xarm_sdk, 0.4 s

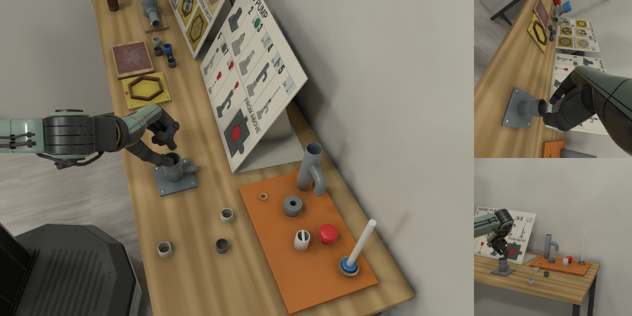R 498 102 98, 53 4 -85, 2 100 6, 11, tips 20 35 149, 21 78 150, 8 52 89, -13 48 79. Base. Camera 668 -426 745, -2 63 -78, 100 4 0
arm.set_servo_cartesian([497.6, 102.3, 98.1, 175.9, 32.1, 176.9])
arm.set_gripper_position(85)
arm.move_thumb(19.5, 34.5, 149.1)
arm.move_index(20.5, 78.0, 150.3)
arm.move_middle(8.4, 52.2, 89.0)
arm.move_ring(-13.4, 48.1, 79.4)
base.move(0.0, 0.0, 0.0)

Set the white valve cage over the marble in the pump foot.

arm.set_servo_cartesian([558.3, 62.9, 112.8, 176.8, 33.6, 176.9])
arm.set_gripper_position(173)
arm.move_thumb(19.5, 26.5, 149.1)
arm.move_index(19.5, 86.0, 150.3)
arm.move_middle(8.3, 52.3, 89.1)
arm.move_ring(-13.5, 48.2, 79.0)
